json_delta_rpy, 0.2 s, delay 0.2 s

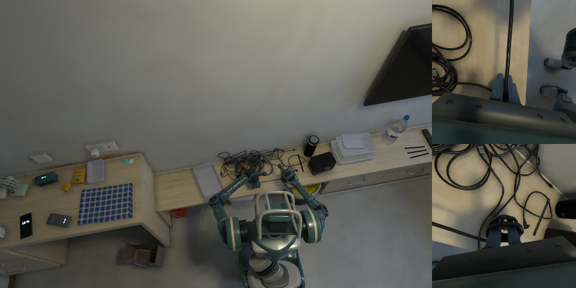R 512 -219 60, 49 -11 -86, 63 -64 44, 14. L 459 -18 16, -4 -34 -94, -100 10 0, 7. Base. Camera -318 226 1998, 51 2 -86, -8 -99 -7

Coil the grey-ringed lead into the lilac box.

{"right": {"position": {"x": 0.3, "y": 1.0, "z": 2.2}, "rotation": {"roll": 0.3, "pitch": -0.7, "yaw": 0.0}, "grip": 0.00}, "left": {"position": {"x": -0.2, "y": -0.7, "z": -0.3}, "rotation": {"roll": 0.2, "pitch": 0.0, "yaw": 0.0}, "grip": 0.07}}
